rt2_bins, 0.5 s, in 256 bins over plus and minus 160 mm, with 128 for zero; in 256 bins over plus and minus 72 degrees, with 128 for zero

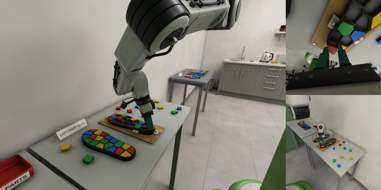R 549 77 55, -22 -17 -96, 60 -80 0, 28. Base. Camera 361 640 414, 35 -88 -33, -92 -38 3

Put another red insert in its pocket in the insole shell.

0 129 127 124 128 128 128 254 128 128 128
